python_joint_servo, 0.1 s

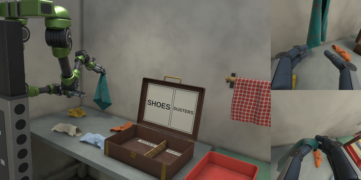R joints -33 26 101 -21 -87 101, 665 -27 1211, 66 -60 -45, -29 -76 58, 0, tips 0 -3 146, 12 6 148, -12 5 147. L joints 6 -8 94 81 -79 6, 546 79 1009, 82 -53 -22, -54 -84 0, 44, tips 0 31 145, 12 -30 147, -12 -29 147. Torso joints 756. Base. Camera -783 -1378 1532, 80 56 -23, 58 -81 5
right.servo_j([-0.583, 0.455, 1.761, -0.363, -1.524, 1.768])
right.gripper.move(0.000)
right.move_thumb(0.000, -0.003, 0.146)
right.move_index(0.012, 0.006, 0.148)
right.move_middle(-0.012, 0.005, 0.147)
left.servo_j([0.109, -0.146, 1.644, 1.412, -1.385, 0.100])
left.gripper.move(0.044)
left.move_thumb(0.000, 0.031, 0.145)
left.move_index(0.012, -0.030, 0.147)
left.move_middle(-0.012, -0.029, 0.147)
torso.move(0.756)
base.move(0.000, 0.000, 0.000)

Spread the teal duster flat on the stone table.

right.servo_j([-0.582, 0.507, 1.695, -0.395, -1.516, 1.951])
right.move_thumb(0.000, 0.012, 0.138)
right.move_index(0.012, -0.006, 0.142)
right.move_middle(-0.012, -0.005, 0.142)
left.servo_j([0.087, -0.164, 1.659, 1.418, -1.327, 0.102])
left.move_middle(-0.012, -0.029, 0.146)
